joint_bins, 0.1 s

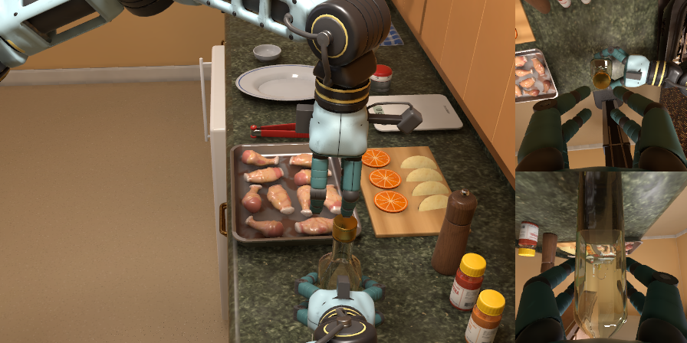R joints 74 27 -97 67 -33 37 8, 580 26 157, 13 86 -50, -99 14 0, 54, tips 19 -36 130, 19 35 131, -19 34 131, -19 -36 131. L joints 117 3 -118 55 -52 87 -55, 561 30 335, -1 0 -100, -15 -99 0, 29, tips 19 24 131, 19 -22 130, -19 -22 130, -19 22 130. Torso joints 870. Camera 441 -542 797, 4 80 -59, 100 -5 -1

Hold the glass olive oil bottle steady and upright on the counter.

128 128 128 129 128 128 128 90 128 128 128 128 128 128 128 128 128 128 128 128 126 126 127 125 128 128 130 56 128 137 130 128 116 132 128 116 132 128 140 132 128
